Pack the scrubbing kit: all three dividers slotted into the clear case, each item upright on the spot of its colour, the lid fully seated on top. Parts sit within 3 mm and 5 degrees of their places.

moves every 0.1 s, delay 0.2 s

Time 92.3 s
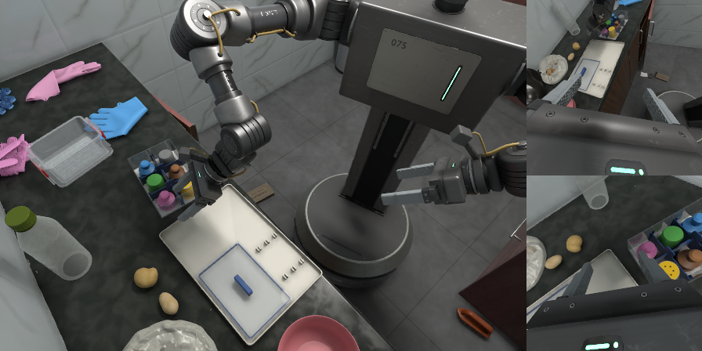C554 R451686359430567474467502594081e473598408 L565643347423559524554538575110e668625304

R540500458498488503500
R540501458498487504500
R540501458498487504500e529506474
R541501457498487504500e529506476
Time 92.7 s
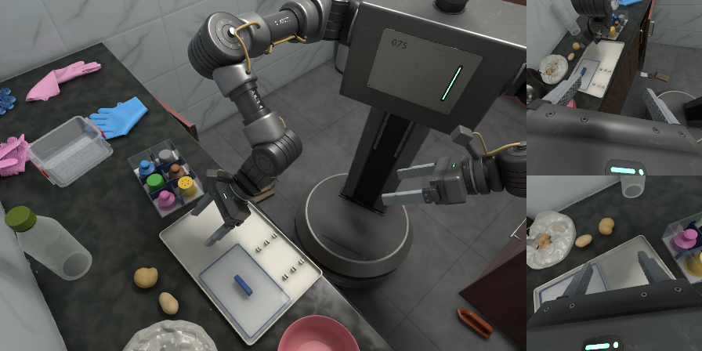C554 R466686342432563462452502588081e483600396 L565643347423559524554538575110e668625304

R540503459498488503500e524512480
R538507462498488503500
R527516471499491502500
R518524482499494501500
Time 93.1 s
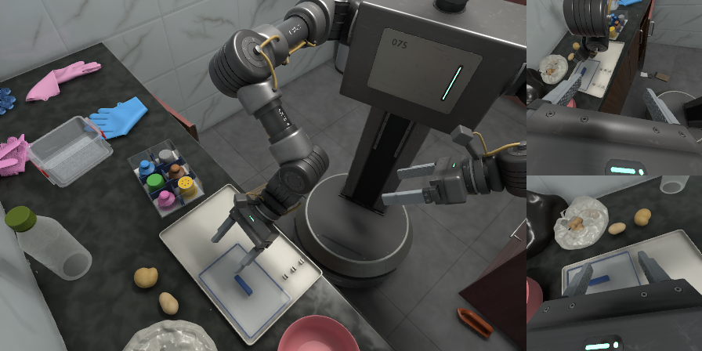C554 R482687325437558449438501579081e494604387 L565643347423559524554538575110e668625304

R508524492
R502516498e499517497
R500509501e495513501
R500505501500500500500e494511503
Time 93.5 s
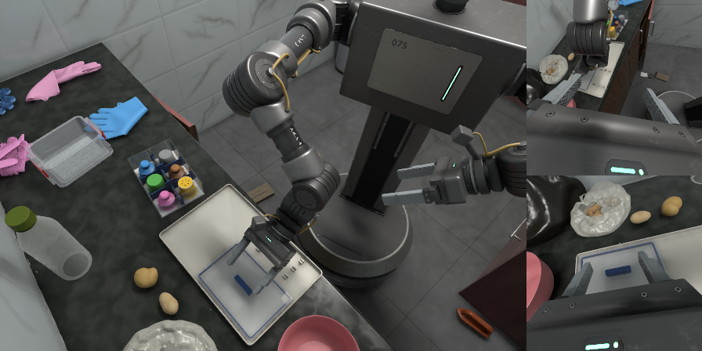C554 R488695318439557444433501574081e497612384 L565643347423559524554538575110e668625304

hold
hold
hold
hold
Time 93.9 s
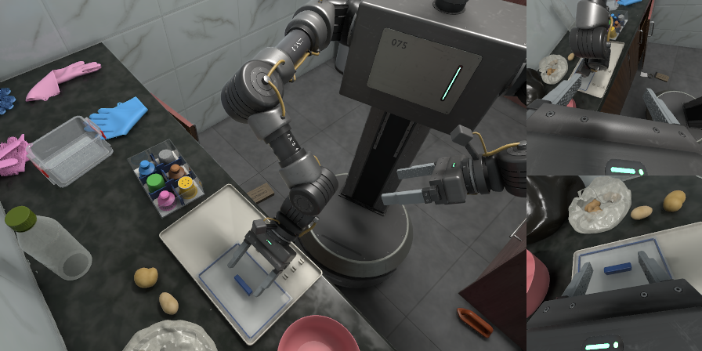C554 R488697318439557444433501574081e495615385 L565643347423559524554538575110e668625304

R496505498500500501500
R493510496
R494516496e496517502
R497517498e494519502
R499516500e496518503
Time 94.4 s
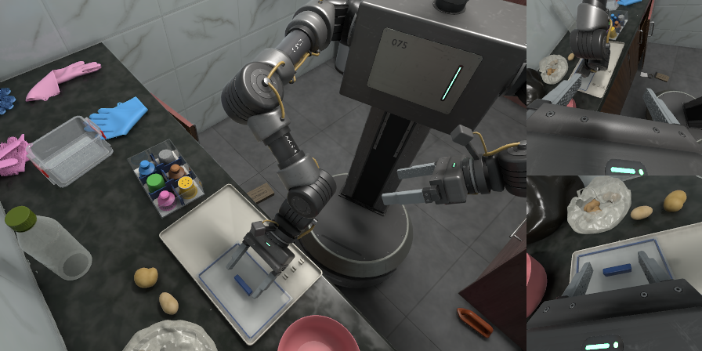C554 R487700317439556445433500574081e495618385 L565643347423559524554538575110e668625304

R500511500e500510501
R501507500e500506500
Re500502500
hold
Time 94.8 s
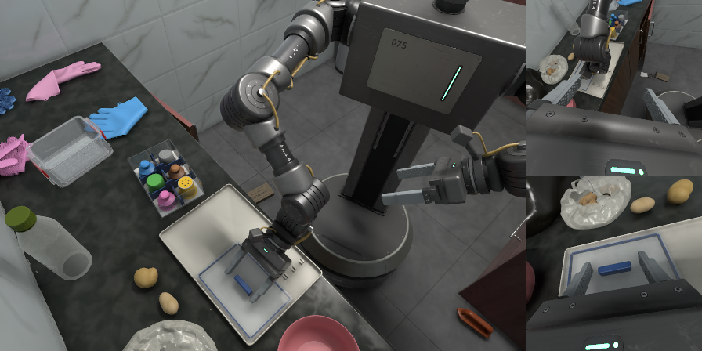C554 R486705317439556445433500574081e494623385 L565643347423559524554538575110e668625304

R500500501500500500462
hold
hold
hold
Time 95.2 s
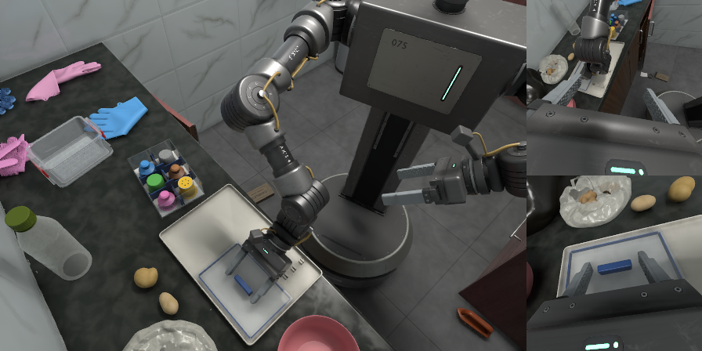C554 R486706317439556445433500574081e494623386 L565643347423559524554538575110e668625304

hold
hold
hold
hold
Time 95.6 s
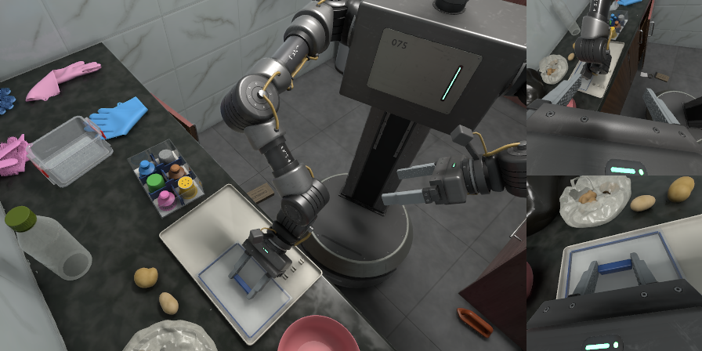C554 R486706317439556445433500574056e494623386 L565643347423559524554538575110e668625304

R500492500
R500483500
R500471499
R500463501
R495455507
R489455515
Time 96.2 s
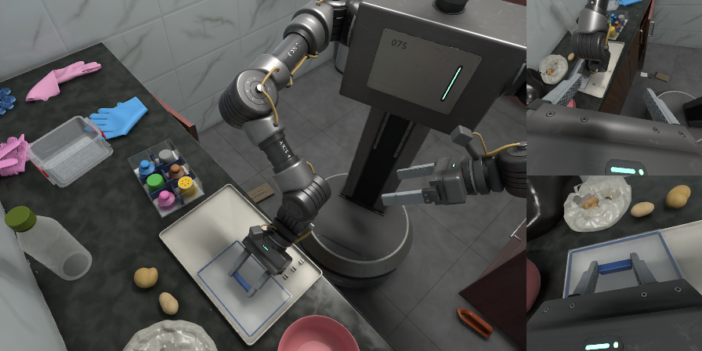C554 R486698317439557444433500574056e492617386 L565643347423559525554538575110e668625304

R478468527500501500500e477472520
R470484538500502500500e473480524
R465496545500503500500e474482525
R464499546500503500500e474484527
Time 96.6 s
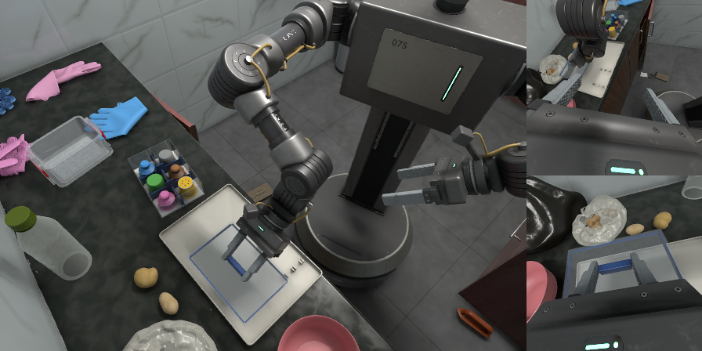C554 R481684324439556445433500574056e484606394 L565643347423559525554538575110e668625304

R464499546e471488532
R465499546501502500500e468493537
R464499546500502500500e466497543
R464499546500503500500e465503548
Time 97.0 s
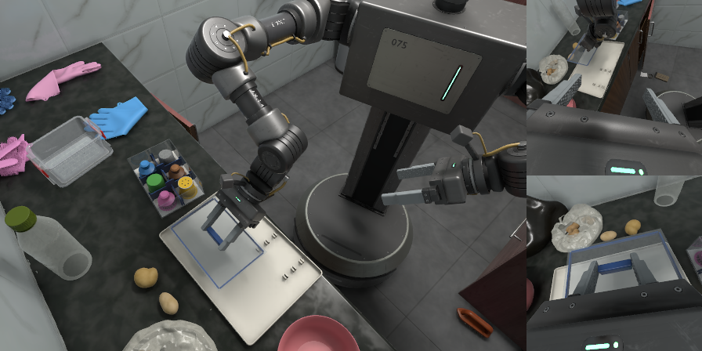C554 R466683344437556447436500576056e473601407 L565643347423559525554538575110e668625304

R464499546e466504553
R465499546500502500500e467506559
R466499545500502500500e467516570
R465499546500502500500e468524579
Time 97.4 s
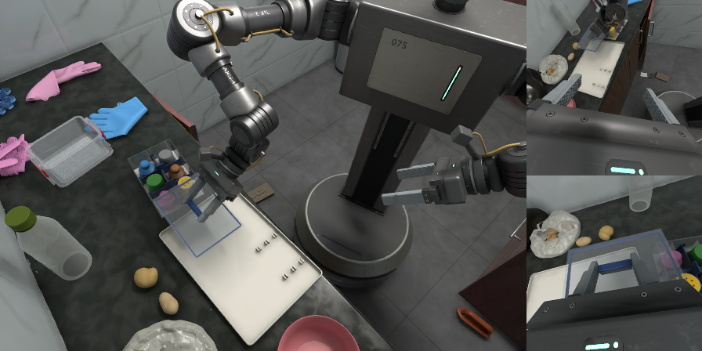C554 R454683360435556449438500578056e460602428 L565643347423559525554538575110e668625304

R464499547500502500500
R464499546499502501500
R466499545499502500500e493523588
R467500543500502500500e501524582
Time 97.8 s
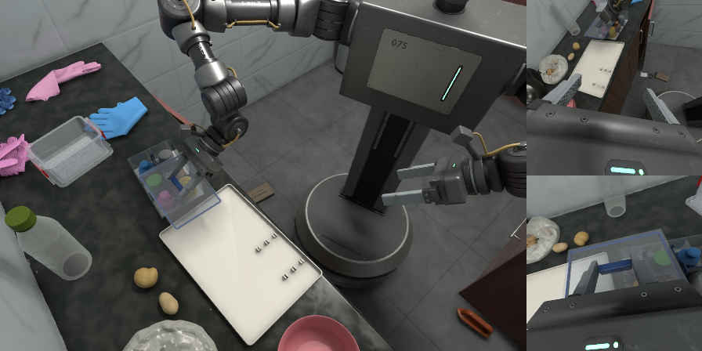C554 R440683379434557451440500580056e451610460 L565643347423559525554538575110e668625304

R474507535
R481515525500501501500
R491517513
R496514504
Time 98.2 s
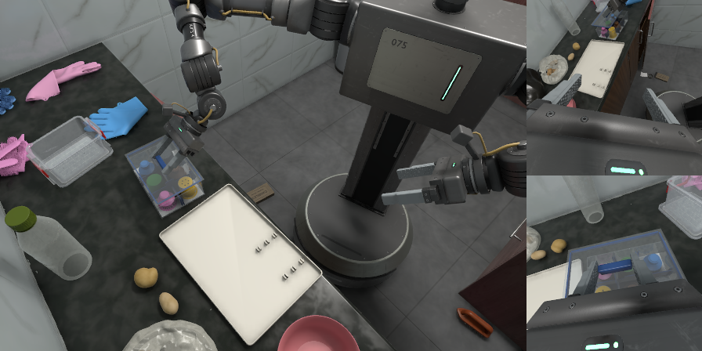C554 R429684394433557452442500582056e452618486 L565643347423559524554538575110e668625304

R500509500
hold
R501501500
R501500500
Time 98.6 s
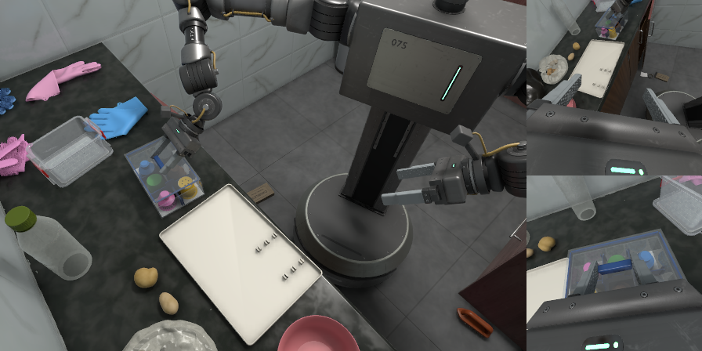C554 R427689396432556453443500582056e453621487 L565643347423559525554538575110e668625304

hold
hold
hold
R501502499
R501504499
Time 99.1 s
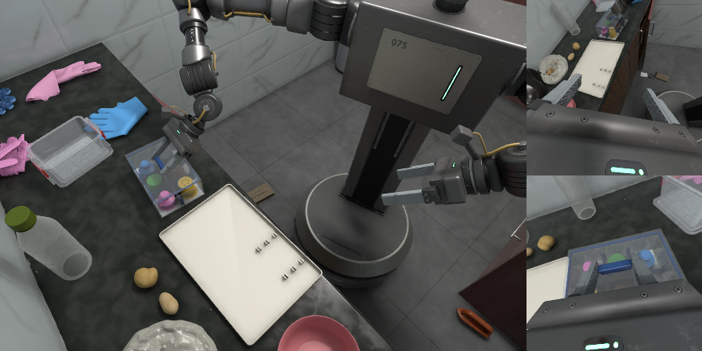C554 R427690396432556453443500582056e453621487 L565643347423559525554538575110e668625304

R501506499
R501506500
R501507500
R500507501501500499500
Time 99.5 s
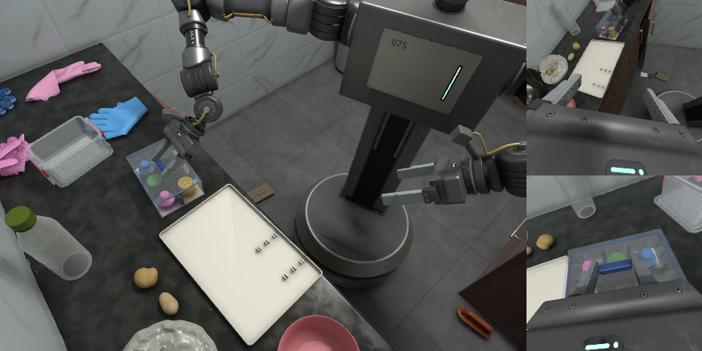C554 R428692396432556453443500582056e453621487 L565643347423559525554538575110e668625304

R500506500
R500508500
R500508500
R500508500502500498500
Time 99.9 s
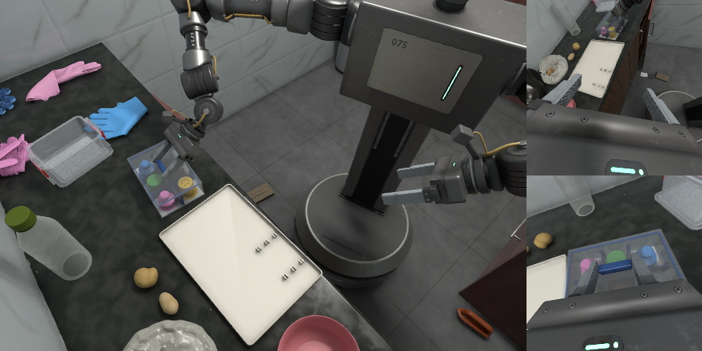C554 R427693396432556453443500582056e452622486 L565643347423559524554538575110e668625304

R500508501
hold
hold
hold
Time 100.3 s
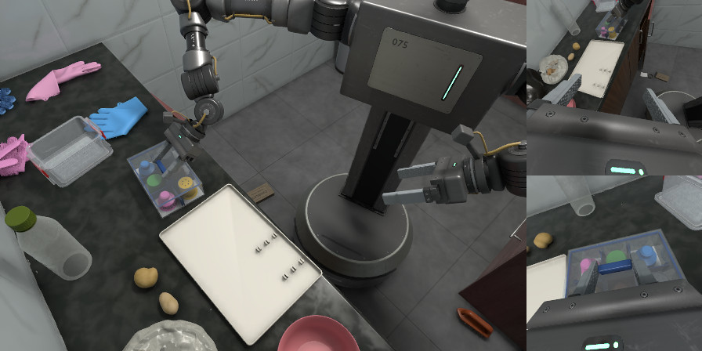C554 R428693396432556453443500582056e452622486 L565643347423559524554538575110e668625304

R500506501501500499520
R500503501
hold
hold
hold
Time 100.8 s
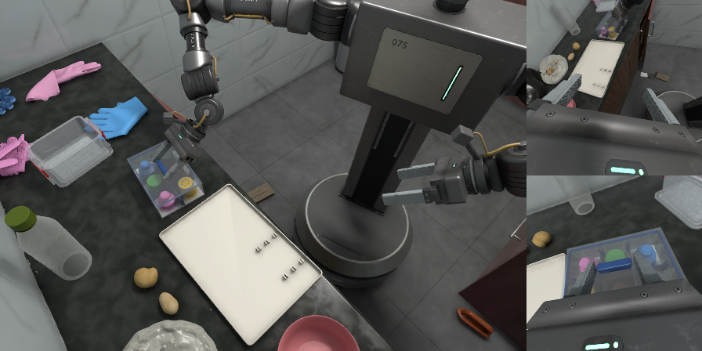C554 R427694396433557453443500582076e452622486 L565643347423559524554538575110e668625304

hold
hold
hold
R500490500
R501479501500500500534
